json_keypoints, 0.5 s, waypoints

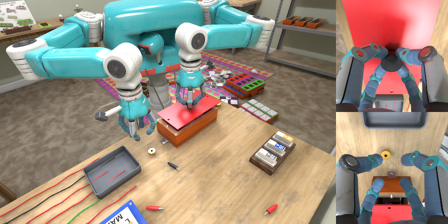R 512 -181 109, 0 1 -100, -92 39 1, 39, tips 0 -26 123, 25 0 123, 0 26 124, -26 0 123. L 441 10 115, 0 0 -100, 39 92 0, 20, tips 0 16 122, 17 0 122, 0 -18 122, -17 0 122. Base. Camera 914 -197 481, -76 20 -62, 30 95 -6
{"right": {"points": [512.1, -181.9, 228.8, 538.8, -192.2, 108.6, 484.8, -169.6, 108.9], "thumb": [0.0, -25.9, 123.1], "index": [25.4, 0.0, 123.3], "middle": [0.0, 26.1, 123.6], "ring": [-25.8, 0.0, 123.1]}, "left": {"points": [441.0, 9.3, 234.5, 448.5, 28.0, 114.5, 433.0, -8.8, 114.5], "thumb": [0.0, 15.6, 121.5], "index": [16.7, 0.0, 121.5], "middle": [0.0, -17.7, 121.8], "ring": [-16.8, 0.0, 121.6]}, "base": [0.0, 0.0, 0.000]}

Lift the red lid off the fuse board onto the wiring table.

{"right": {"points": [505.2, -163.4, 227.9, 531.8, -173.7, 107.7, 477.9, -151.1, 108.1], "thumb": [0.0, -25.4, 122.5], "index": [25.3, 0.0, 123.4], "middle": [0.0, 25.9, 123.6], "ring": [-25.2, 0.0, 123.4]}, "left": {"points": [519.4, 138.0, 234.7, 523.9, 150.1, 114.7, 514.1, 126.6, 114.7], "thumb": [0.0, -13.2, 98.6], "index": [-22.6, 0.0, 85.4], "middle": [0.0, 22.8, 84.6], "ring": [23.4, 0.0, 85.4]}, "base": [-0.2, 0.0, 0.000]}
